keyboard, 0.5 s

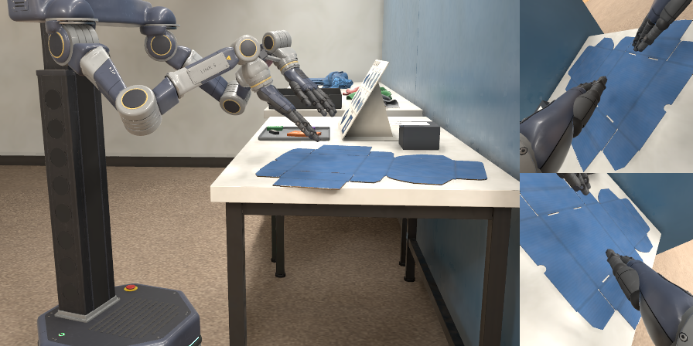R 37 225 1456, -18 98 0, 98 18 -1, 28, tips 55 104 74, 27 140 101, 4 153 102, -17 145 97, -39 122 87. L 115 192 1675, -6 100 4, -76 -7 65, 29, tips 56 -104 74, 26 -141 100, 5 -153 102, -18 -144 97, -40 -123 85. Base. Camera 1090, 0 21 98, 100 1 0

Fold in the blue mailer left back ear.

R> little 1 -3 3 L> d18 f30 w9 i4 q4 j4
